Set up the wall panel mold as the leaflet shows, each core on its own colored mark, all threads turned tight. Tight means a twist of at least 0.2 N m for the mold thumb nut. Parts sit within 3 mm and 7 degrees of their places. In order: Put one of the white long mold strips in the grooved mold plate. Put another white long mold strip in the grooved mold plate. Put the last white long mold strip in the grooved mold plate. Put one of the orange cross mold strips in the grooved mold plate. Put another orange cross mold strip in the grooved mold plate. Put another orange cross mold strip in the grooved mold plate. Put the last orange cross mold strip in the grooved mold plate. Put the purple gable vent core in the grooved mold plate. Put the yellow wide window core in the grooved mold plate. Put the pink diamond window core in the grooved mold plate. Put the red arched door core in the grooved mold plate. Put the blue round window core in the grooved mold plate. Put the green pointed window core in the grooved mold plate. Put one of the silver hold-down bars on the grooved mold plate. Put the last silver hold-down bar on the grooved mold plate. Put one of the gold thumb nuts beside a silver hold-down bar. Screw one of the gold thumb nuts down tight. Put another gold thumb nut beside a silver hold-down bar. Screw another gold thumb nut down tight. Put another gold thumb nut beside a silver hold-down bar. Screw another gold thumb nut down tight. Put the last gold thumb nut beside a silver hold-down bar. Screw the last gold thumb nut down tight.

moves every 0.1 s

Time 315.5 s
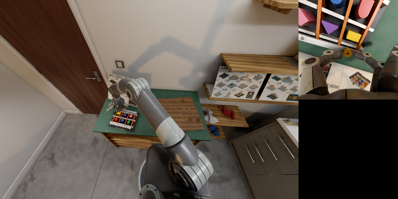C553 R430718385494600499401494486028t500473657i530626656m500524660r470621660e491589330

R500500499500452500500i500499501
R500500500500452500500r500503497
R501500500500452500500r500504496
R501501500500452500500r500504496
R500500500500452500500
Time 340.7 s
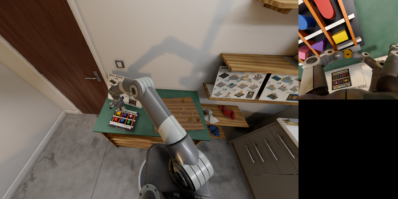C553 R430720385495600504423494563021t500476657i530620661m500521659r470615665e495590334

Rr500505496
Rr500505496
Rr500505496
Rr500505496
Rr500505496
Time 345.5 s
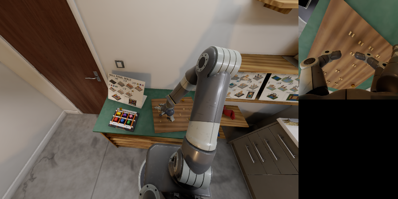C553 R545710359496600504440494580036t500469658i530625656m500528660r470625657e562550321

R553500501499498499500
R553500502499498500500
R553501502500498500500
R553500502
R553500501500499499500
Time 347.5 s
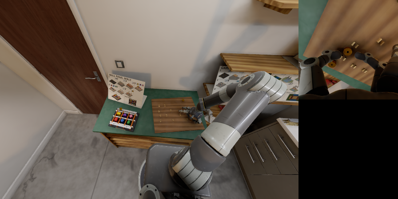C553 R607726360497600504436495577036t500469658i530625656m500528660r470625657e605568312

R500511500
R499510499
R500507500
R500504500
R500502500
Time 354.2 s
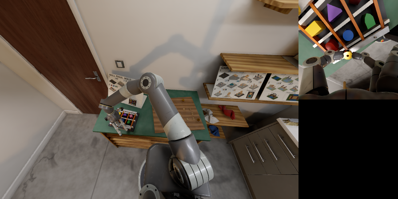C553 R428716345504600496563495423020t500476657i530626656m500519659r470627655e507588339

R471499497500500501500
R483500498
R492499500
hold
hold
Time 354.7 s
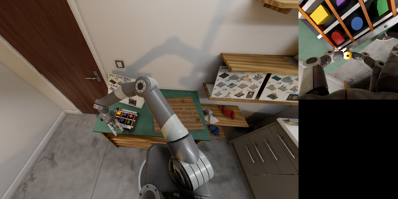C553 R421716344503600496563495423020t500476657i530626656m500519659r470627655e500591337

hold
R501503500
R501507501
R501508501
R501506500
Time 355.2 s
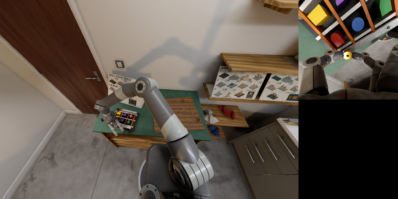C553 R421719345503600496563495423020t500476657i530626656m500519659r470627655e500593337

R500503499
hold
R500502500
hold
R501501500
hold
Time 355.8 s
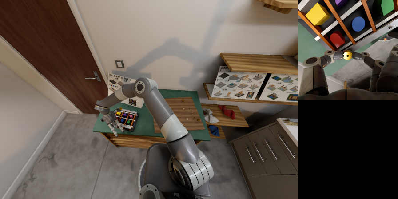C553 R421720345503600496563495423020t500476657i530626656m500519659r470627655e499594337

hold
R501502499500523499500e488488489
R500502499500546499500e476473475
R500501499500553500500e477475475
R500501500500551501500
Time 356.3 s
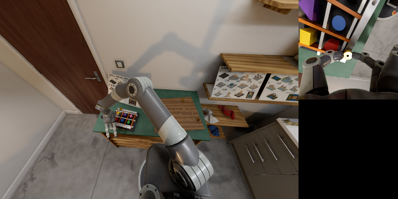C553 R421720345500600495505495400020t500476657i530626656m500519659r470627655e493585330

R500501500500550500500
R500501500500550500500
R500501500500551500500
R500501500499552500500
R500501500499552500500
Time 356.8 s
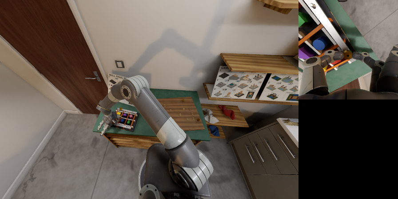C553 R420720345496600497420495441020t500476657i530626656m500519659r470627655e488580323

R500501500500552500500
R500501500500552500500
R500500501500553500500
R500500501500554500500
R500501501500554500500
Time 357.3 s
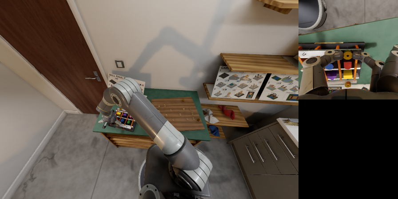C553 R420720345495600502408495539020t500476657i530626656m500519659r470627655e481576314

R500500501500554500500
R500500501501554500500
R500501500501554500500
R501500500500554500500
R501500500500554500500
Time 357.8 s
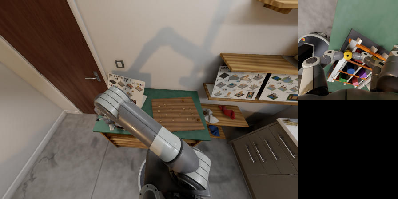C553 R421720345499600505489495599020t500476657i530626656m500519659r470627655e471576301

R501501500500554500500
R501500500500554500500
R501500500500554500500
R501500500500554500500e484512478
R501500500500554500500
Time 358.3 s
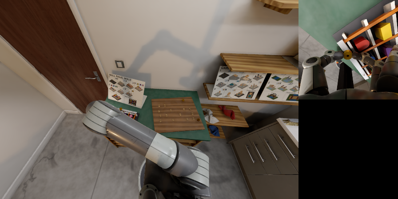C553 R421720345504600503581495558020t500476657i530626656m500519659r470627655e463581289

R500500499500554500500
R500500499500554500500
R500500499500543500500
R500500500500521500500
R500500500
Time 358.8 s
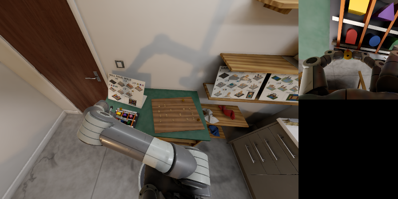C553 R421720345505600499599495490020t500476657i530626656m500519659r470627655e458586283

hold
hold
R500495500500500499500t500507497i500501499m500487494
R499491500500496499500t500501500i500501500m500498500
R499492500500476499500t500499499m500501499
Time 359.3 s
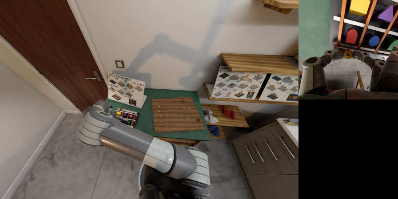C553 R422719345506600499600494498022t500475658i530626656m500521661r470627655e459586282

R500493500500456500500t500497499m500502498
R500498500500446500500t500496500m500502499
R500501500500445500500t500498500i500499501m500504500
R500500500500445500500t500499501r500499501
R501499500500446500500
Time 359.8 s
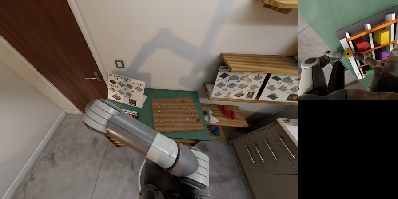C553 R421718345504600505553494585028t500472657i530626656m500524660r470626655e464579289

R501500500500446500500i500499501r500498502
R500500500500446500500
R500500500500446500500
R500499500500446500500
R501500500499446500500
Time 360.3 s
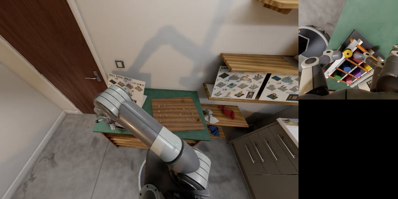C553 R421718345498600506452494587029t500472658i530625657m500525660r470625657e472574301

R500500500499446500500
R500499501500446500500
R500499500500446500500
R500500500499446500500
R501500500499446500500
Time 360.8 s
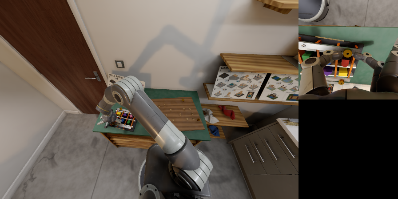C553 R420718345494600501400494501029t500472658i530625657m500525660r470625657e483574314

R501500500500447500500
R501500499500448500500
R500500500499449500500
R500501501499451500500
R500500501500466500500
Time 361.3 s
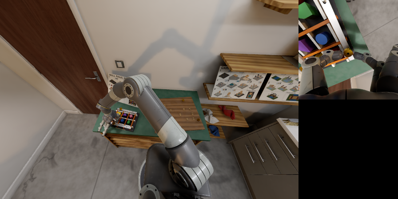C553 R421718345496600495443494418029t500472658i530625657m500525660r470625657e490580325

R501500499500487500500
hold
R500500500
Rt500502500m500499500
R500502500t500506500m500495500
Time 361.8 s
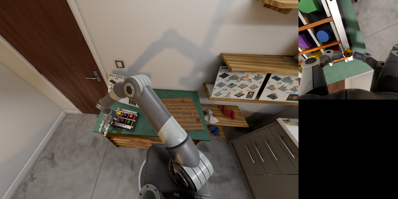C553 R421718345497600495447494415028t500473658i530625657m500524660r470625657e491580326

R500504500
R500503500500499500500m500495500
Rt500499500m500499500
R500501499500500500500t500504497i500497502m500490495r500497503
R500502499500502500500t500510494i500493506m500482490r500493506
